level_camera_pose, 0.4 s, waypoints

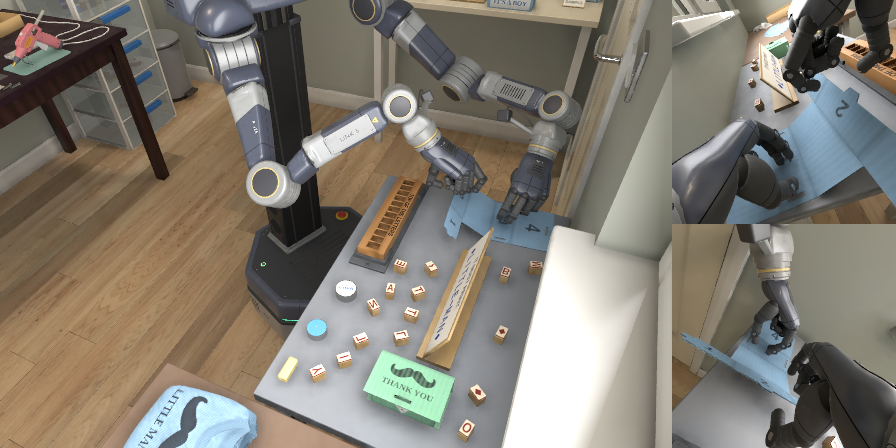R 213 701 821, 5 100 -2, 91 -6 -40, 30, tips 16 16 107, 16 78 107, 6 43 74, -10 40 66, -21 39 60. L 332 761 819, -25 97 2, 33 7 94, 22, tips 15 -28 124, 24 -65 125, 6 -65 125, -10 -40 66, -22 -39 59. Base. Camera 779, -4 69 72, 100 6 0
R553675455505600498591494460030t500500500i500500500m500500500r500500500l500500500 L583690455475597502533507594022t500500500i500500500m500500500r500500500l500500500 B500500500

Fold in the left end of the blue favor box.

R549674458505600498592495460030t500501499l501500499 L583693455474597502533507594026t498503501r500500501
